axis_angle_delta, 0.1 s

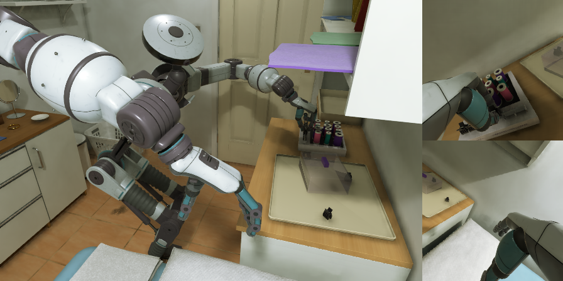R 472 -684 290, 0 0 -100, 100 0 0, 119, tips 21 -14 152, 30 130 154, 6 130 155. L 762 283 88, 12 -1 -99, -99 -6 -12, 1, tips 22 -41 153, 25 -69 155, 9 -56 78. Base. Camera 551 -1133 701, -18 87 -45, 98 20 0

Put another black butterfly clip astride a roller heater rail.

right position: 0.0 0.0 0.0
left position: 0.0 0.0 -1.0; rotation: 0.33 -0.94 0.06 0.1; gripper: 0.0; thumb: 0.2 -1.1 -0.3; index: 0.2 1.1 -0.4; middle: 0.0 0.0 0.0
base: 0.0 0.0 0.0
